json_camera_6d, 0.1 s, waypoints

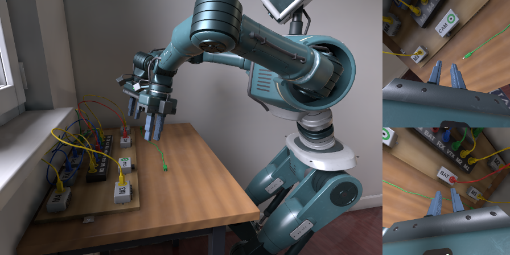R -223 -51 997, -26 90 36, -84 -39 38, 23. L -116 26 766, -19 97 16, 67 1 74, 23. Base. Camera 1155, 0 -95 -30
{"right": {"position": [-0.223, -0.051, 0.997], "rotation": [-0.481, 0.206, -0.852, -0.838, -0.393, 0.378], "gripper": 0.023}, "left": {"position": [-0.116, 0.026, 0.766], "rotation": [-0.717, -0.252, 0.650, 0.670, 0.007, 0.742], "gripper": 0.023}, "base": [0.000, 0.000, 0.000]}

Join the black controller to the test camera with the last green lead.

{"right": {"position": [-0.221, -0.064, 1.039], "rotation": [-0.404, 0.322, -0.856, -0.889, -0.359, 0.284], "gripper": 0.023}, "left": {"position": [-0.111, 0.023, 0.784], "rotation": [-0.659, -0.174, 0.731, 0.739, 0.027, 0.673], "gripper": 0.023}, "base": [0.000, 0.000, 0.000]}
